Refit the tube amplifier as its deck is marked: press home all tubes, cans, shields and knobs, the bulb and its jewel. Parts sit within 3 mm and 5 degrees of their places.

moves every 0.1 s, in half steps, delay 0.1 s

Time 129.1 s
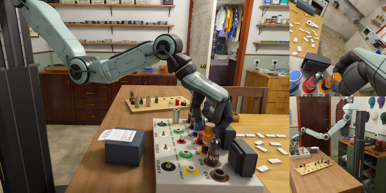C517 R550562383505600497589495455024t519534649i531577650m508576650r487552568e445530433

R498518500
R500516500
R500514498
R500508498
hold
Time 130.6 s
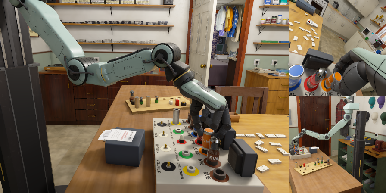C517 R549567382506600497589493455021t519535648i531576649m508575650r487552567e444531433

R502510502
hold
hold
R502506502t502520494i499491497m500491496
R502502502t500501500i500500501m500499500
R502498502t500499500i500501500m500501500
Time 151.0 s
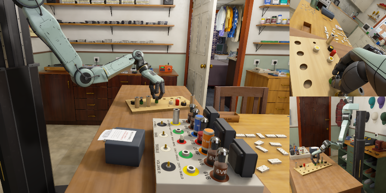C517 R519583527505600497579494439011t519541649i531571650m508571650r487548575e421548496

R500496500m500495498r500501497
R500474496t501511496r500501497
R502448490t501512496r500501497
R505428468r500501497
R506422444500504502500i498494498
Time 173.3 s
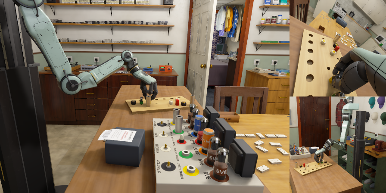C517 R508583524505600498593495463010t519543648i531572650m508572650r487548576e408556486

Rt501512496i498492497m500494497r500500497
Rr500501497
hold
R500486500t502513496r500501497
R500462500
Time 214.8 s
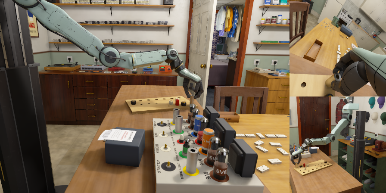C517 R571579520505600498596495474018t519537648i531575650m508574650r486552567e456522495

R497454484
R489438460
R482434439t501509498i499495499
R477442421t501511497m500496498
R477450411t501512497i499494498m499495498
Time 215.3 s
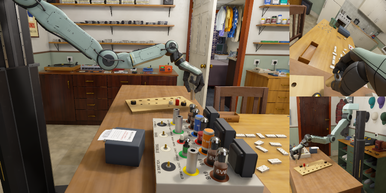C517 R569566512506600498596494474018t519537648i531575650m508574650r486552567e454526491

R475458407i499493498
R475464405t502513497i499492498m500494498
R473470403
R473472401
R473474401
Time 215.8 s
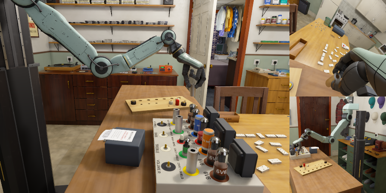C517 R562555487506600499596494474017t520537649i531574650m508573649r486552567e450533479

R475476399
R475480399
R473482401
R473484401
R473486401
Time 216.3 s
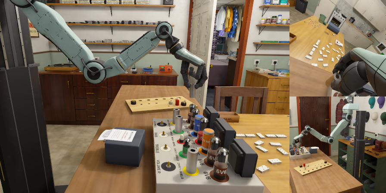C517 R554548459506600499596494474017t520537649i531574650m508573650r486552567e447537466

R473486401
R473488401500502502500
R473492399
R473492399
R473494401
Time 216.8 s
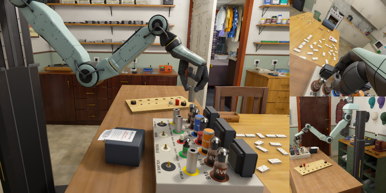C517 R547545431505600499596495474017t520537649i531574650m508573650r486552567e444537452

R473496399
R473500401
R473502401
R473506401
R475510401
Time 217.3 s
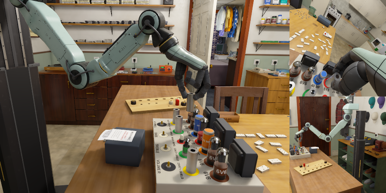C517 R539544403505600499596495474017t520537649i531574650m508573650r486552567e441536439

R475518405
R475526413498502500500
R482534439
R491534464
R498522486
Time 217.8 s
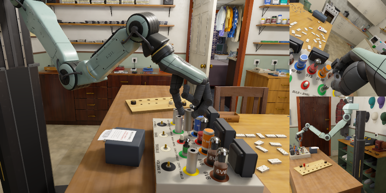C517 R532550379505600499596495473017t520537649i531574650m508573650r486552567e437534428

R500506498
hold
hold
hold
hold
R502500502
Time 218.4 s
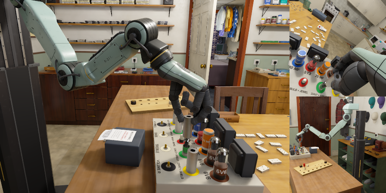C517 R532553378505600498596495473017t520537649i531574650m508573650r486552567e436535428

hold
hold
hold
R500504504
R500512504
R500532502
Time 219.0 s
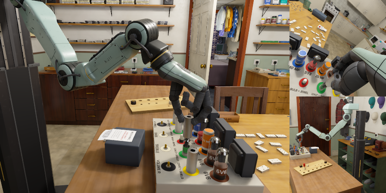C517 R532554378505600498596495473017t520537649i531574650m508573650r486552567e436535428

R500550502
R500554500
R500546498500500498500
R498534498
R498524500
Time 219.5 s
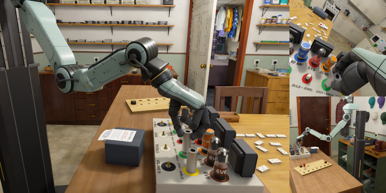C517 R532566378505600498596495473017t520537649i531574650m508573650r486552567e433538430

R500514498500500500500
R500508498
R500504498
hold
hold
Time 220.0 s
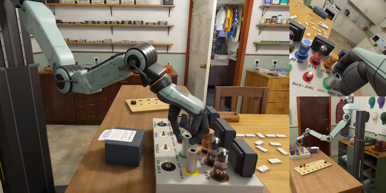C517 R532569378505600498596495473017t520537649i531574650m508573650r486552567e433539430

R500502500t501507498i499496498m500498499
R500500500t500501500i500499500m500499500
Rt500499500i500501500m500501500
R500498500
R500498500t500499500i500501500m500501500
R500496500i500501500m500501500
R500488500t500496500i500505500m500506500r500500501
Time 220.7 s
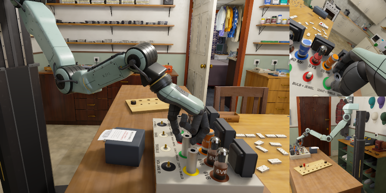C517 R532569378505600498596495473021t519535649i532576650m508575650r486552567e433539430

R500478500m500505500r500498506
R500472500t500498500i499503500
R502474500r500499506
R500484502r500499506
Rr500499506
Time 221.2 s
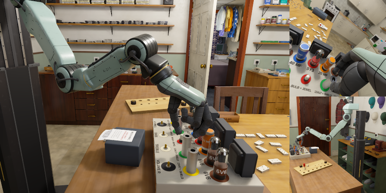C517 R532563378505600498596495473029t519532649i531581650m508580650r486550574e434537430

R500500500
hold
Rr500500501
hold
Rt500504500i500496500m500496500
Rt500506500i500494500m500495500
Ri500494500m500495500
